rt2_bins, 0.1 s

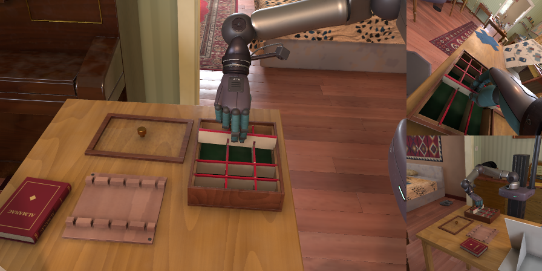R 456 -101 68, -1 8 -100, -12 99 8, 0, tips 15 41 125, 24 55 125, 6 55 125, -10 42 56, -22 42 51. Camera 392 621 589, 16 -79 -59, -98 -21 1

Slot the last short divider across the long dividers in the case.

0 128 128 127 127 130 128 255 128 128 128 128 128 128 128 128 128 128 128 128 128 128 128
